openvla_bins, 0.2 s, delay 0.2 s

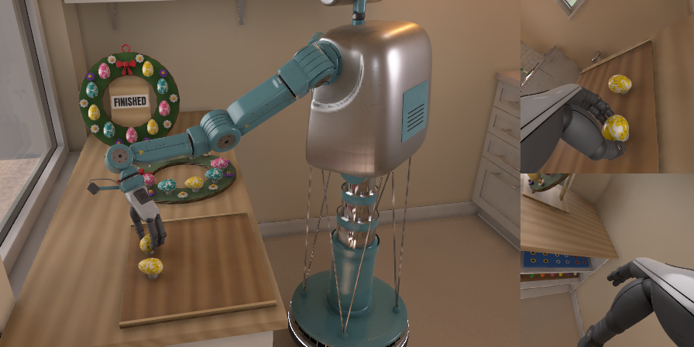R 130 -341 1850, 1 90 44, -77 -28 58, 96, tips 15 -12 123, 21 106 124, 4 106 125. L -289 172 1178, 1 90 44, -77 -27 58, 40, tips 15 -18 125, 24 -75 126, 7 -71 126. Base. Camera 719, -1 -90 -44

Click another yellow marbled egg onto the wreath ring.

128 128 128 128 128 128 255 128 128 128 128 128 128 128 128 128 129 112 125 128 136 132 59 129 117 126 128 129 127 128 133 126 128 128 128
